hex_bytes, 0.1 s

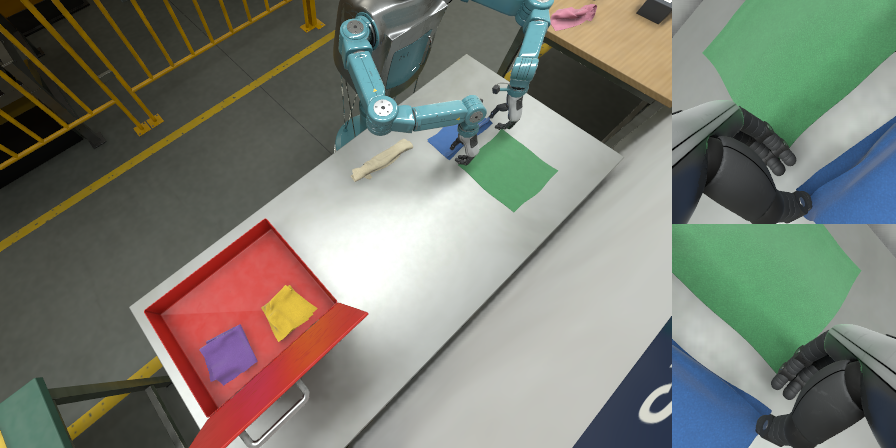R 409 997 698, -27 91 32, 59 42 -70, 29, tips 15 25 124, 21 68 126, 4 69 125. L 580 997 842, -27 91 31, -58 -41 70, 29, tips 15 -25 124, 21 -68 125, 5 -68 125. Base. Camera 1039, -4 92 39, 100 4 0

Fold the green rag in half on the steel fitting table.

7FE82877D767802801B538008008008008008008008008007FB7DD77B89E801800B3E800800800800800800800800800800800800
